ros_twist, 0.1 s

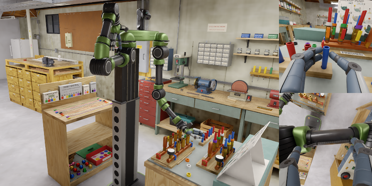R 144 -380 1643, 0 0 -100, 39 -92 0, 126, tips 0 -75 146, 12 74 147, -12 74 147. L 550 193 942, 100 7 -7, 7 -100 0, 16, tips 0 17 145, 12 -15 147, -12 -16 147. Base. Camera 1153 -1351 1733, -61 74 -27, 76 64 3

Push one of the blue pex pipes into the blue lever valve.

right_twist: {linear: {x: 0.000, y: 0.000, z: 0.000}, angular: {x: 0.00, y: 0.00, z: 0.00}}
right_gripper: {position: 0.126}
right_thumb: {thumb_x: 0.000, thumb_y: 0.000, thumb_z: 0.000}
right_index: {index_x: 0.000, index_y: 0.000, index_z: 0.000}
right_middle: {middle_x: 0.000, middle_y: 0.000, middle_z: 0.000}
left_twist: {linear: {x: 0.000, y: 0.000, z: 0.000}, angular: {x: 0.00, y: 0.00, z: 0.00}}
left_gripper: {position: 0.009}
left_thumb: {thumb_x: 0.000, thumb_y: 0.009, thumb_z: 0.000}
left_index: {index_x: 0.000, index_y: 0.013, index_z: 0.001}
left_middle: {middle_x: 0.000, middle_y: 0.011, middle_z: 0.001}
cmd_vel: {linear: {x: 0.000, y: 0.000}, angular: {z: 0.00}}
